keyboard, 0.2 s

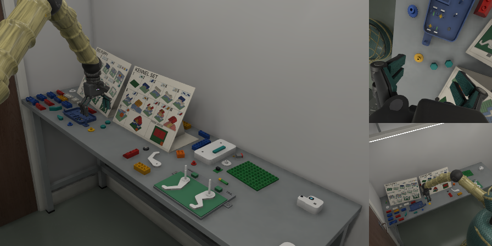R -399 696 1566, 1 100 -1, 69 0 73, 111. Base. Camera 781, 1 43 90, 100 -3 0

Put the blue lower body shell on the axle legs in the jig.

> a33 f5 w36 x1
